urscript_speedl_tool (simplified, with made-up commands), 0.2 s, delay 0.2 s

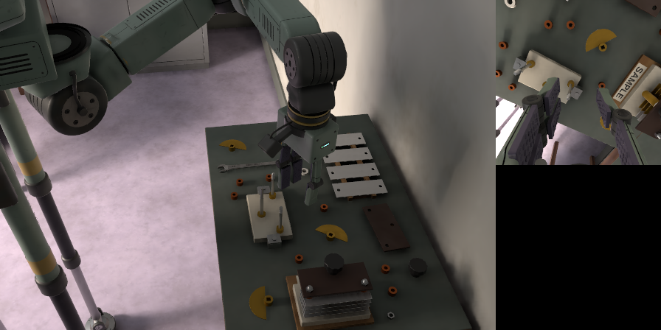R 83 616 603, -1 100 1, 58 1 -81, 43. Base. Camera 1528, -1 69 73, 100 1 0

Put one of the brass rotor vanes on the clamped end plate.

speedl(in_tool([0.064, 0.068, 0.115, 0.04, 0.00, -0.16]), a=5)
rq_move(201)
set_base([0.000, 0.000, 0.00])
